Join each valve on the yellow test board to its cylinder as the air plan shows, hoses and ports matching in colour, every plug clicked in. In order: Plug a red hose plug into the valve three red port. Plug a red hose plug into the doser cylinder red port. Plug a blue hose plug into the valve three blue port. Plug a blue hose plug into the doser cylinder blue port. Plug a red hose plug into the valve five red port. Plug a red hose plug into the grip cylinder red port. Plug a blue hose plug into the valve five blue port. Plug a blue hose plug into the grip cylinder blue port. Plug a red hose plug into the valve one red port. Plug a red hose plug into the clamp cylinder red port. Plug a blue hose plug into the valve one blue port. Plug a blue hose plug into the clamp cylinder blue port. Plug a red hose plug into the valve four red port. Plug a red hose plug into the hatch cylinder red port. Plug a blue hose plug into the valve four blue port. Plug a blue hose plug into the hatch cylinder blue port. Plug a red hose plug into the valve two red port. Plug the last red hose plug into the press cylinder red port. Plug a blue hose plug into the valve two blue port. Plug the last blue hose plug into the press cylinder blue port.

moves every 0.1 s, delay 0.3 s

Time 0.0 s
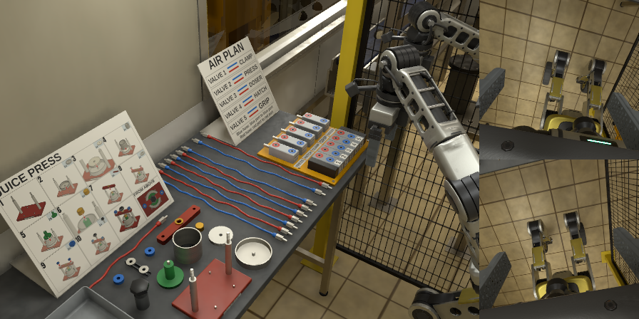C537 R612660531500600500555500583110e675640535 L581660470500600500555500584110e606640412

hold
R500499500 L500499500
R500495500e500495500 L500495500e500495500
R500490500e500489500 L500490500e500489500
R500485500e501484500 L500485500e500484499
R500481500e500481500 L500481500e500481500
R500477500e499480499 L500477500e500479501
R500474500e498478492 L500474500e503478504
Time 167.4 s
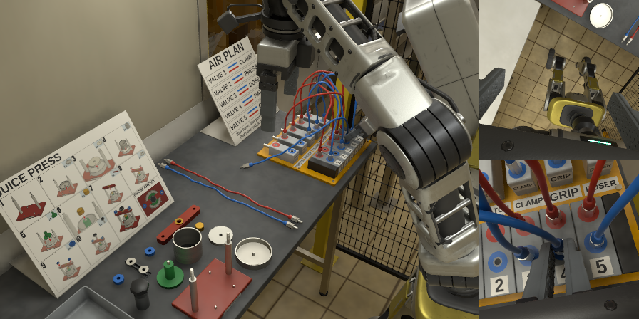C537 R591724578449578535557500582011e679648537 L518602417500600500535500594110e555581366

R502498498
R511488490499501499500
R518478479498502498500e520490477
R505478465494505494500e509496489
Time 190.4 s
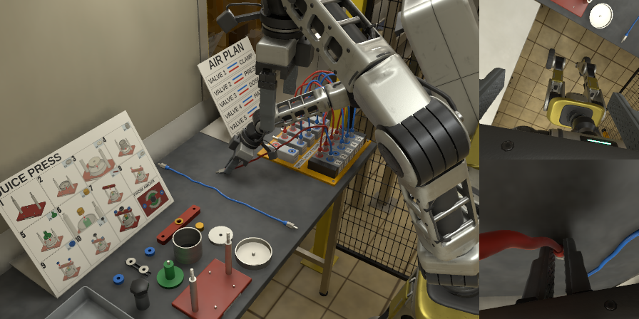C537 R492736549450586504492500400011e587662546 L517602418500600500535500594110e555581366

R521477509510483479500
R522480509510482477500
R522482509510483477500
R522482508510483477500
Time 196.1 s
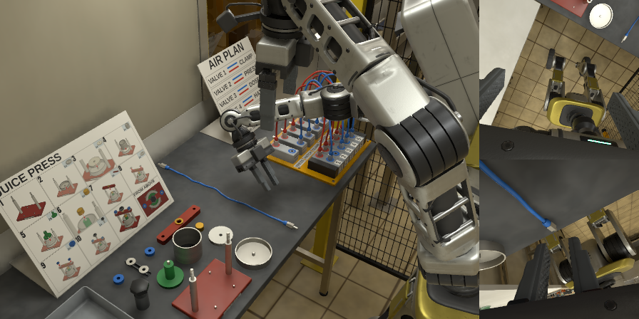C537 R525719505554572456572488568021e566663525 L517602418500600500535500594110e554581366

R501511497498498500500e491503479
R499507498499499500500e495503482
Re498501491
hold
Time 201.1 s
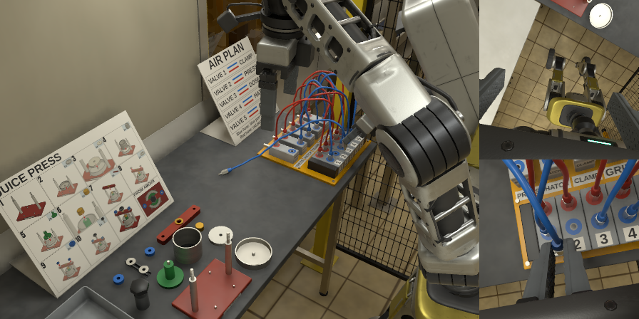C537 R583711555452583530557503582011e681662533 L518602418500600500535500594110e555581366

hold
hold
hold
R500502500501500502500
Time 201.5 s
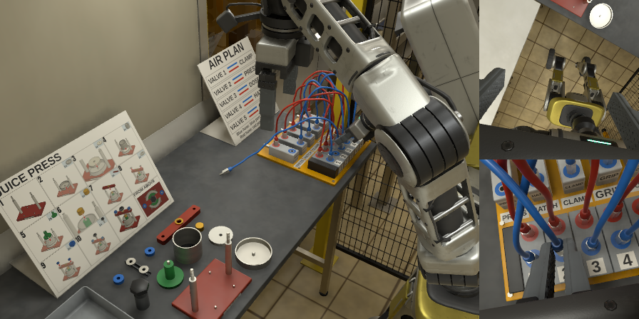C537 R580717562450578538559498581011e678662535 L517602418500600500535500594110e555581366

R500505499502500505500
R500507499501500505500
R500507499
R500507500500500501500
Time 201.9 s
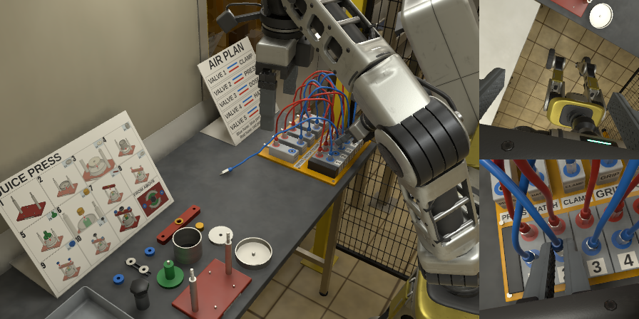C537 R580717562450577538559498581011e679663535 L517602418500600500535500594110e555581366

R500507500
R500505500
hold
hold
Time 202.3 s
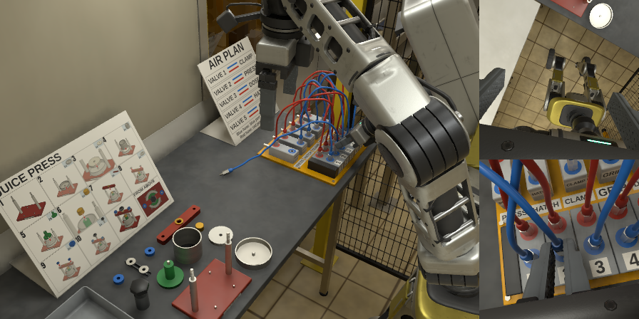C537 R580720561446575539559500581011e680664533 L517602418500600500535500594110e555581366

hold
R501507500
R501511500
R502514500
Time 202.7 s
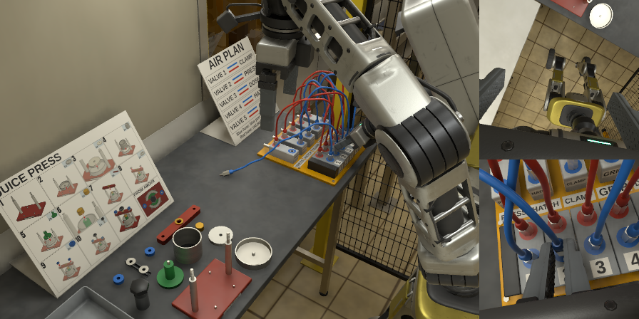C537 R580721561445574540559500581011e680665533 L517602418500600500535500594110e555581366

R502515500
R502515500
hold
hold
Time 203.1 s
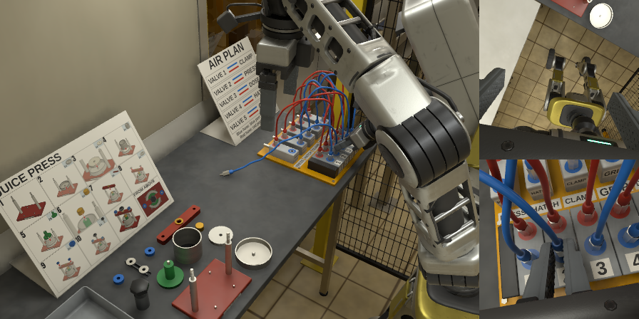C537 R580722561445573540559500581011e680665533 L518602418500600500535500594110e555581366

R503506500e499500501
R504501500
R503503501
R502507501
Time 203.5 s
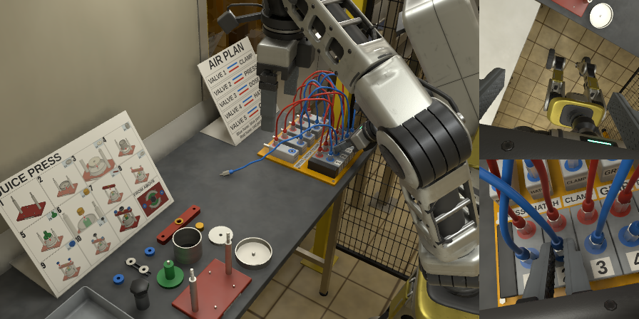C537 R580723561444572541559500581011e680666533 L518602417500600500535500594110e555581366

R502511501
R502515501
R502516501
hold
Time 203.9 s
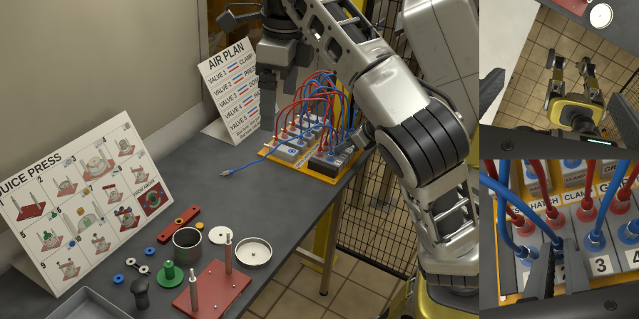C537 R580723561445573540559501581011e680665532 L518602417500600500535500594110e555581366

hold
hold
R502505501
R502500501498500497515
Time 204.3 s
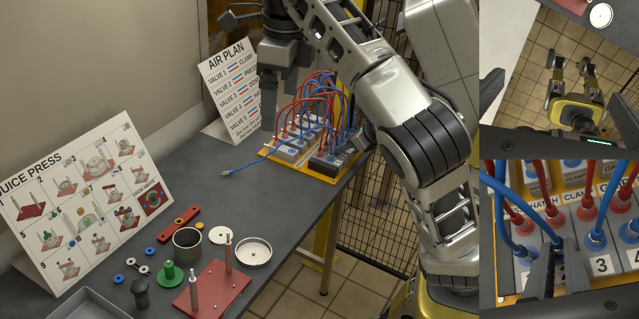C537 R580724561444572541559500581011e680666532 L518602417500600500535500594110e555581366

R502499501
R501498501
R500499500
R502498498499500499500
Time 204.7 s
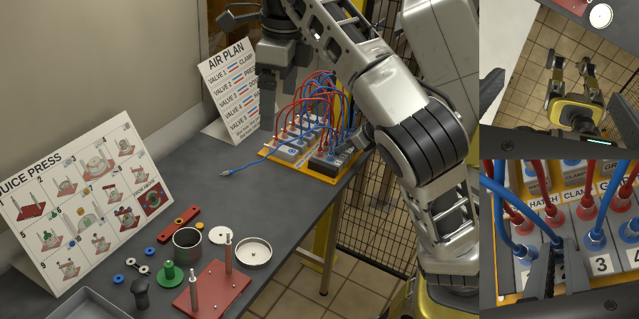C537 R580724561445574539559500581025e680665533 L517602418500600500535500594110e555581366

R510489490498501498500e509498490
R515478479496503496500
R504476468486507488500
R487479460476511480500e451482553
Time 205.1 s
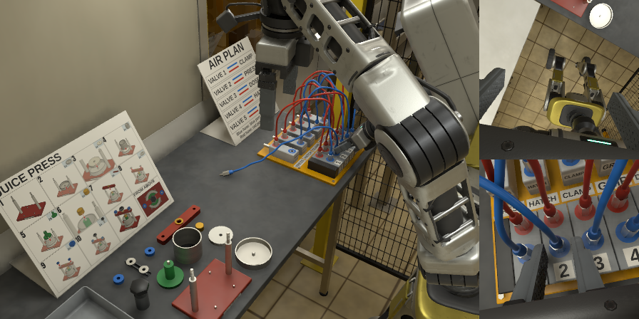C537 R582723561446575539559500581026e680664533 L517602418500600500535500594110e555581366

R476482458477513479500e428478562
R475483462484516482500
R471484467486520484500
R461486471483524486500e414457524
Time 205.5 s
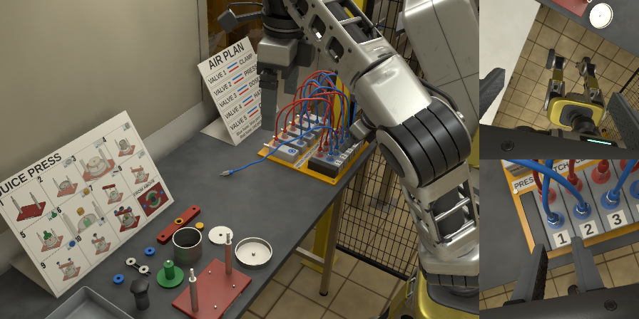C537 R580713546467591524569506572026e674659540 L517602418500600500535500594110e555581366

R451488479483529490500e422468510
R446490488485533494500
R444492496488535498500
R445494500490536500500
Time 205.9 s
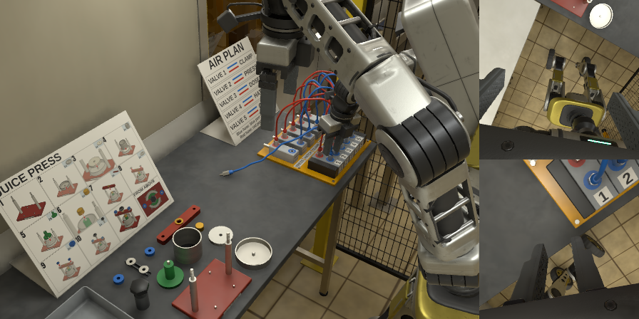C537 R566706532494600507589502545026e638643558 L517602418500600500535500594110e555581366

R448498504491536502500
R452502508491536505500
R457506512490536507500e486504497
R461508515490535509500e491503498
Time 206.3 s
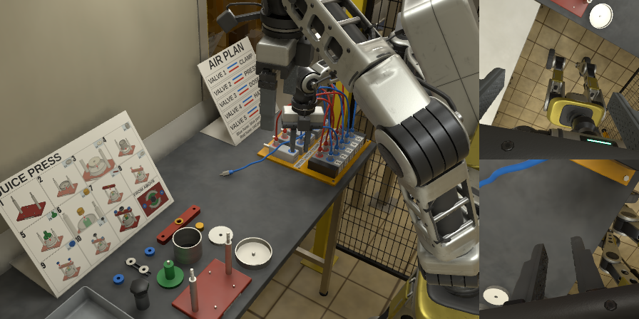C537 R542703530497600491600502493026e613636557 L517602418500600500535500594110e555581367

R463511517491535510500e494506499
R466513518492535511500e499512501
R468514519492535512500e499511501
R469514520492535512500
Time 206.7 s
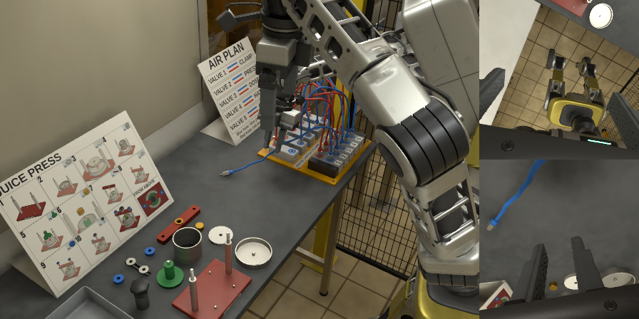C537 R523706535480596482581506442026e604637555 L517602418500600500535500594110e555581366

R469515520492535512500
R469516519492535512500
R475521516494528510500
R485526511496517506500
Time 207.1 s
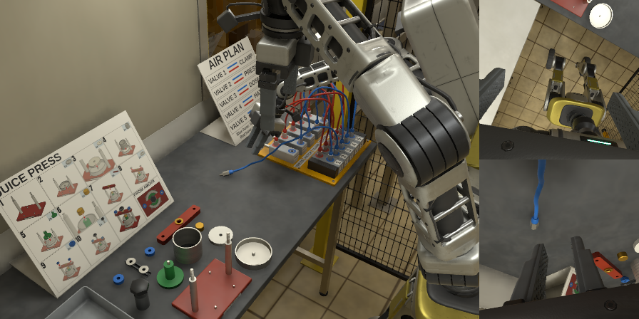C537 R509712542456589487540506408026e602641555 L517602418500600500535500594110e555581366

R493522507499509504500
hold
hold
R501500501500500500500
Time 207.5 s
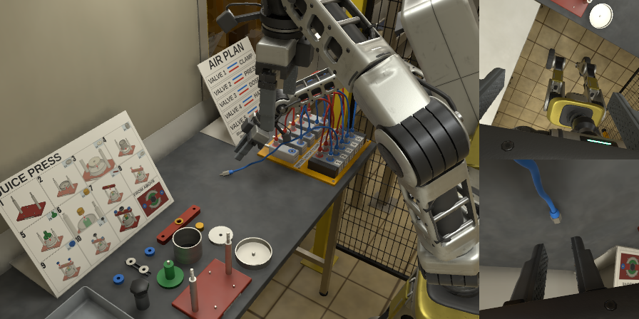C537 R499721547444583496505499400026e597646553 L517602418500600500535500594110e555581366

hold
R499502501
R496510500
R492518498500499499500
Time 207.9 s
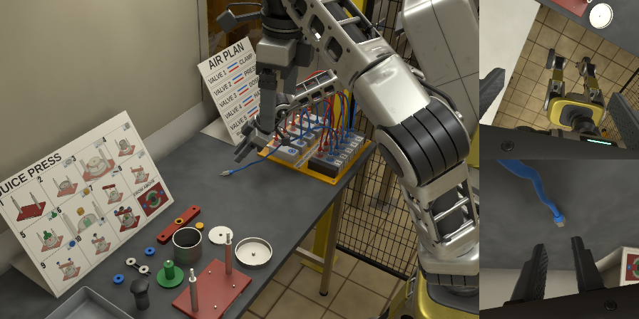C537 R499722548443582498503500400026e596647553 L517602418500600500535500594110e555581366

R490522498
R491521498
R495517499
R498513500
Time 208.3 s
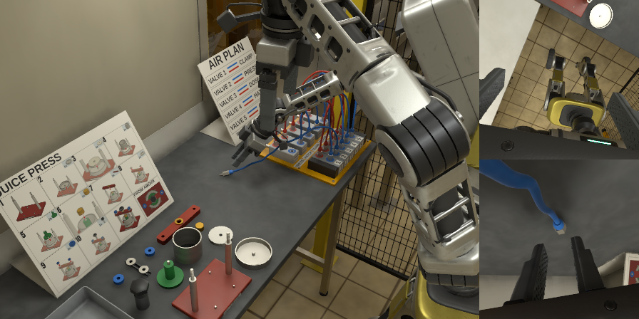C537 R497728547443582497504500400026e594650552 L517602418500600500535500594110e555581366

R499509500
R500506501
hold
R500500500
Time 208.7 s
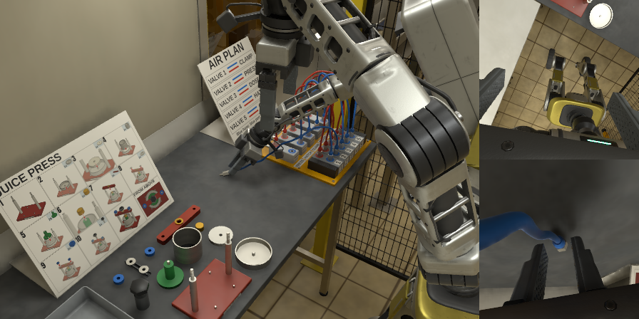C537 R495735547443582497504500400026e589655549 L517602418500600500535500594110e555581366

R500500500500500499473
R500500500
hold
hold
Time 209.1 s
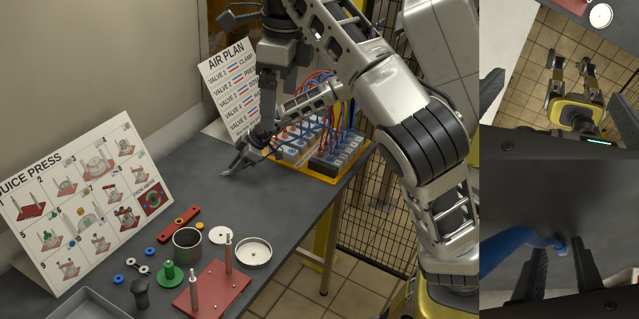C537 R495736547443582497504500400026e589656549 L517602418500600500535500594110e555581366

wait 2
R501487500501500500500
R503474500502499498500e506481505
R512470501505494491500e505475504 Le499501500
R523473502509488484500
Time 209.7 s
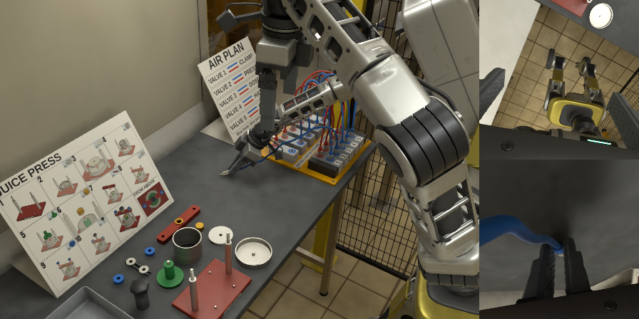C537 R495736547444583497504500400011e589656549 L517602418500600500535500594110e555581366

R528476503512486480500
R530480503513485478500
R530481502513484477500
R531482502513484477500
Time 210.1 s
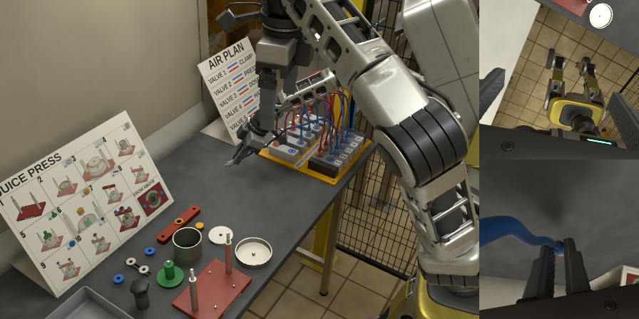C537 R500724548454589500514507401011e591646550 L517602418500600500535500594110e554581366

R531482502513484477500
R530482502514484477500
R530485504514484477500e491492493
R530489507513485477500
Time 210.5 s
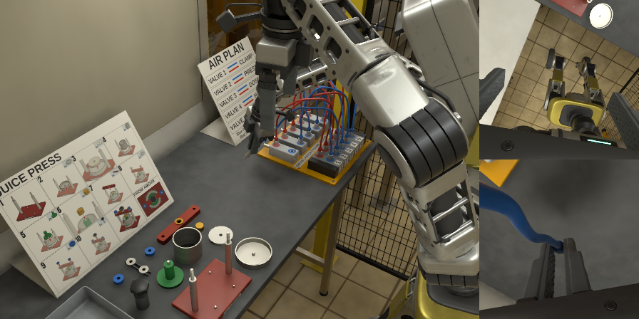C537 R513716549484598511540517410011e589637549 L517602418500600500535500594110e554581366

R531496511513485477500e494500496
R531500515513485478500e497505499
R530506520512486480500
R528509524510489484500e504508504
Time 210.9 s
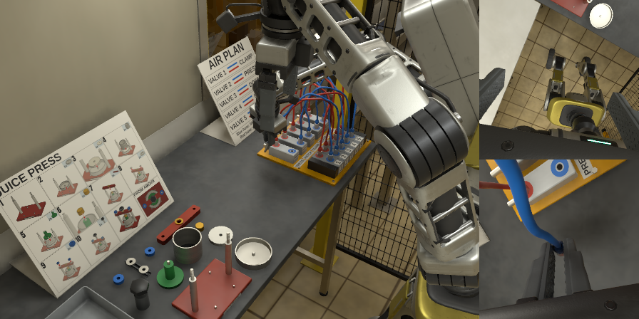C537 R526709551513594531565515426011e586633546 L517602418500600500535500594110e554581366

R523511523506494491500e511512509
R517512520502498496500
R508514512
R502515504
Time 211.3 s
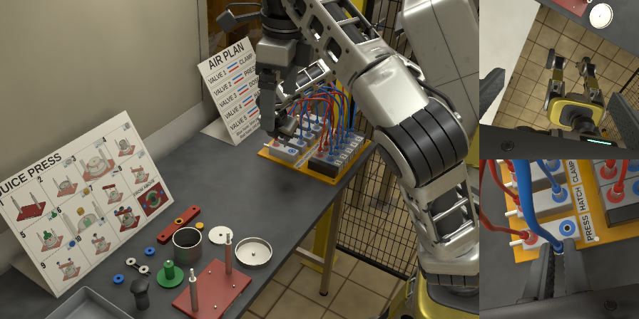C537 R539711559530581551582505443011e586635546 L517602418500600500535500594110e554581366

R500514500
R500511499e501508501
R500506500e501506501
R500504500e501505501
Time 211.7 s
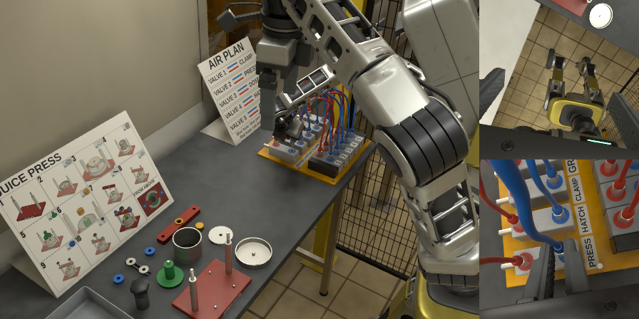C537 R544717565532579553583503444011e589639549 L517602418500600500535500594110e554581366

Re502502501
hold
R500503500
R500498500
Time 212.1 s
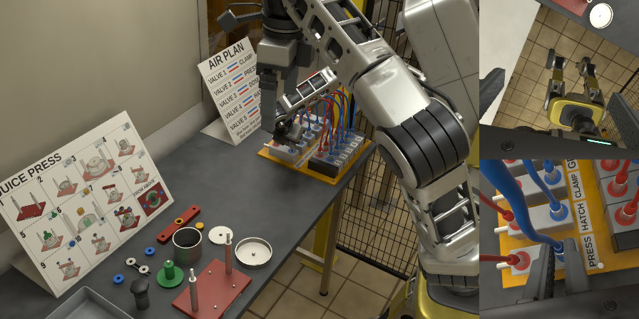C537 R544719565532578553583504444011e588642549 L518602418500600500535500594110e554581366

R500493500
R501493500499500500500
R501497498499500500500
R501502499499500500500
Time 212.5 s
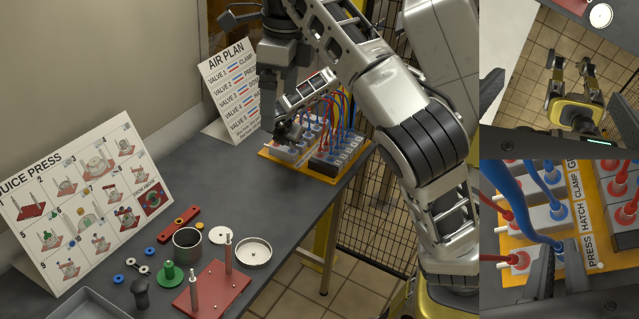C537 R544719565532579553583503445011e589642549 L517602418500600500535500594110e554581366

R500505500
R500507500
R500506500
R500504500
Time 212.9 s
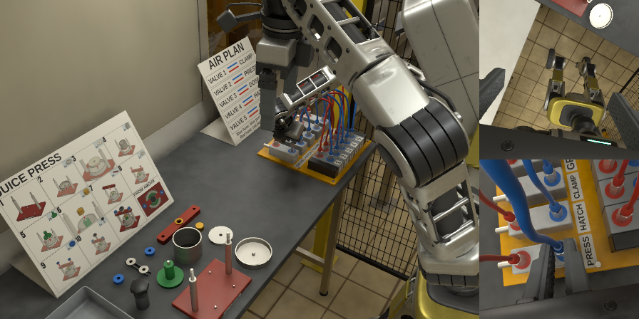C537 R544717564532579552583503444011e590641549 L517602418500600500535500594110e554581366

hold
hold
R500506500
R500511501
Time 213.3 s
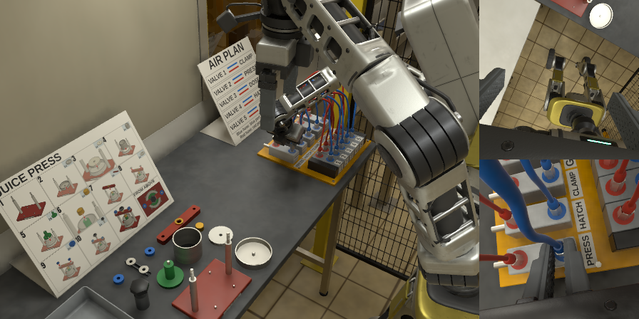C537 R544719564532579552583503444011e589642549 L517602418500600500535500594110e554581366

R500514501
R500515500
R501515500
R501512501
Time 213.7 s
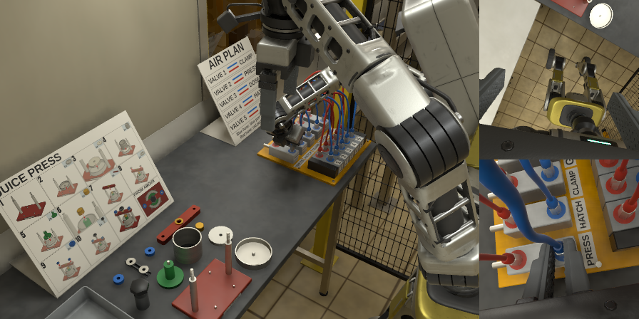C537 R544721564532579552583503444011e588643549 L518602418500600500535500594110e554581366

hold
hold
R501504501
R501500501498499500515
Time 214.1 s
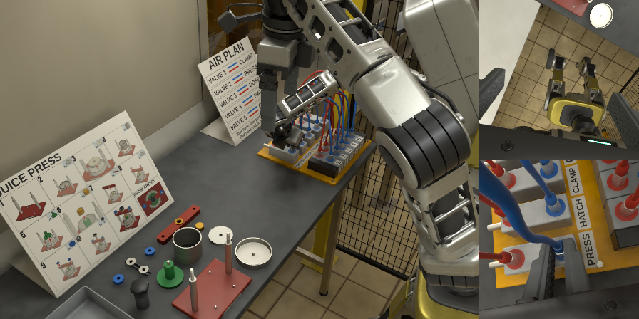C537 R544722564532578553583503444011e587644548 L518602417500600500535500594110e554581366

R501498501
hold
hold
R498498498
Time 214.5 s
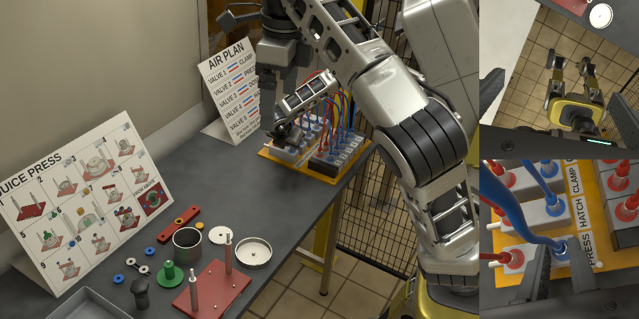C537 R544722564532579552583502445026e588644549 L517602418500600500535500594110e554581366

R492490488
R485480477501501500518
R482476470503501498500
R482477469506501495500
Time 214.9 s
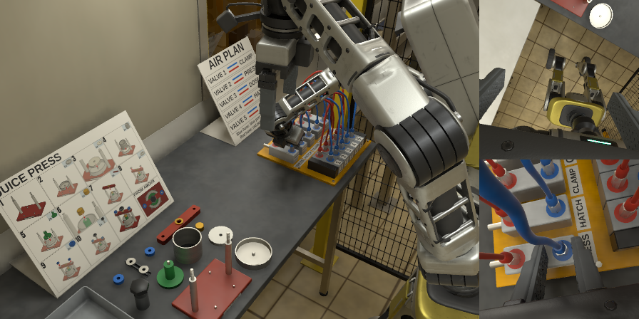C537 R544721564532579552583502445026e588643549 L517602418500600500535500594110e554581366

R481477469509501492500
R480477468511501491500
R480478466513501490500
R482480468512501491500
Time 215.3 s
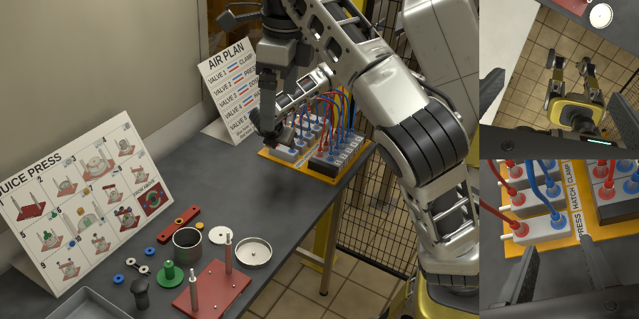C537 R536711551537574556583502444044e580640543 L517602418500600500535500594110e554581366

R490488481507501494500
R497496494
hold
hold
